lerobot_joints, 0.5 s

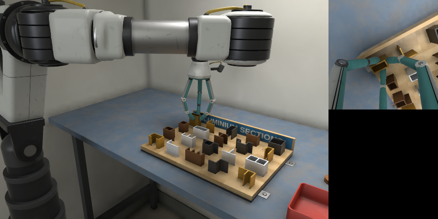R joints 93 53 -92 99 -91 87 11, 531 -216 855, 0 2 -100, -83 -56 -1, 18, tips 0 -16 199, 12 7 199, -15 8 199. Torso joints 288. Base. Camera -178 -761 1217, 66 67 -35, 71 -71 -2
{"j1.pos": 93.5, "j2.pos": 53.4, "j3.pos": -91.8, "j4.pos": 98.5, "j5.pos": -91.0, "j6.pos": 86.6, "j7.pos": 11.1, "grip.pos": 11, "thumb_x.pos": 0.0, "thumb_y.pos": -15.7, "thumb_z.pos": 199.0, "index_x.pos": 12.2, "index_y.pos": 7.4, "index_z.pos": 198.9, "middle_x.pos": -14.9, "middle_y.pos": 8.0, "middle_z.pos": 199.3, "t1.pos": 287.6, "forward.pos": 0.0, "left.pos": 0.0, "turn_left.pos": 0.0}

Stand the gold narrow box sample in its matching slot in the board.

{"j1.pos": 92.7, "j2.pos": 53.3, "j3.pos": -92.0, "j4.pos": 98.5, "j5.pos": -91.6, "j6.pos": 85.8, "j7.pos": 11.1, "grip.pos": 2, "thumb_x.pos": 0.0, "thumb_y.pos": -9.6, "thumb_z.pos": 197.2, "index_x.pos": 9.1, "index_y.pos": 4.8, "index_z.pos": 197.8, "middle_x.pos": -7.8, "middle_y.pos": 0.7, "middle_z.pos": 196.3, "t1.pos": 287.6, "forward.pos": -0.1, "left.pos": 0.0, "turn_left.pos": 0.0}
